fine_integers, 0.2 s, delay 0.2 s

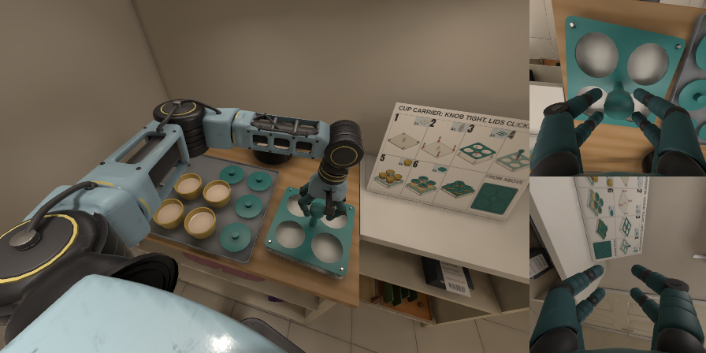R 471 -376 629, 98 8 -20, 20 2 98, 36, tips 19 -26 131, 19 26 131, -19 26 131, -19 -26 131. L 444 71 545, 0 1 -100, -33 95 1, 40, tips 19 28 131, 19 -28 131, -19 -29 131, -19 28 131. Base. Head 32 49. Camera 119 40 1010, 56 35 -75, 52 -85 0
47136,-37565,62947,13118,14287,11614,3570,1856,-2608,13127,1857,2582,13130,-1857,2580,13128,-1857,-2617,13097,44358,7086,54483,5192,-30952,-90,4007,1870,2817,13086,1857,-2810,13088,-1857,-2851,13071,-1857,2831,13107,0,0,0,5500,8512

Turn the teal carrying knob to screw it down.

47145,-37567,62949,13120,14288,11613,3552,1856,-2577,13141,1857,2608,13136,-1857,2608,13134,-1857,-2643,13102,44366,7132,54419,19767,-24395,-42,4002,1875,2888,13116,1857,-2807,13134,-1857,-2823,13067,-1857,2825,13112,-6,7,0,5494,8508
